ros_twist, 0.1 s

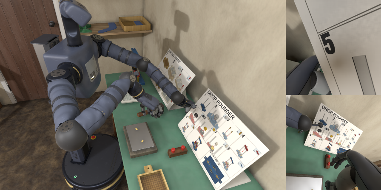R 472 -199 232, 0 0 -100, 100 0 0, 41, tips 15 19 125, 24 74 125, 6 75 126, -10 41 66, -21 39 59. L 716 68 16, 16 -1 -99, -62 -78 -9, 8, tips 14 -32 124, 24 -58 126, 6 -52 124, -10 -40 60, -21 -40 54. Base. Camera 510 -830 837, -10 78 -61, 99 14 2

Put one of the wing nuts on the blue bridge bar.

right_twist: {linear: {x: 0.000, y: 0.000, z: 0.000}, angular: {x: 0.00, y: 0.00, z: 0.00}}
right_gripper: {position: 0.040}
right_thumb: {thumb_x: 0.000, thumb_y: 0.000, thumb_z: 0.000}
right_index: {index_x: 0.000, index_y: 0.000, index_z: 0.000}
right_middle: {middle_x: 0.000, middle_y: 0.000, middle_z: 0.000}
right_ring: {ring_x: 0.000, ring_y: 0.000, ring_z: 0.000}
right_little: {little_x: 0.000, little_y: 0.000, little_z: 0.000}
left_twist: {linear: {x: 0.002, y: -0.004, z: 0.049}, angular: {x: 0.01, y: 0.06, z: -0.22}}
left_gripper: {position: 0.000}
left_thumb: {thumb_x: 0.000, thumb_y: 0.000, thumb_z: 0.000}
left_index: {index_x: 0.000, index_y: 0.000, index_z: 0.000}
left_middle: {middle_x: 0.000, middle_y: 0.000, middle_z: 0.000}
left_ring: {ring_x: 0.000, ring_y: 0.000, ring_z: 0.000}
left_little: {little_x: 0.000, little_y: 0.000, little_z: 0.000}
cmd_vel: {linear: {x: 0.000, y: 0.000}, angular: {z: 0.00}}
